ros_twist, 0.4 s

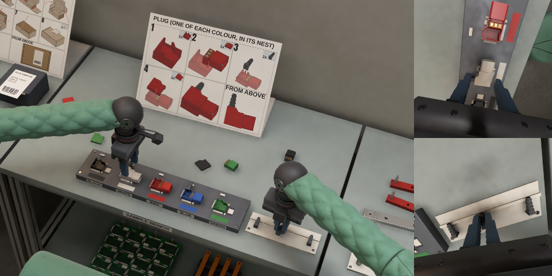R 693 -263 23, 0 0 -100, -12 -99 0, 10. L 698 194 68, 0 0 -100, -100 6 0, 45. Base. Camera -426 -402 1532, 65 21 -73, 36 -93 5

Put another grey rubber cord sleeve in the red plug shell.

right_twist: {linear: {x: 0.000, y: 0.015, z: 0.065}, angular: {x: 0.00, y: 0.00, z: 0.00}}
right_gripper: {position: 0.000}
left_twist: {linear: {x: 0.148, y: 0.105, z: 0.089}, angular: {x: 0.00, y: 0.00, z: -0.87}}
left_gripper: {position: 0.045}
cmd_vel: {linear: {x: 0.000, y: 0.000}, angular: {z: 0.000}}
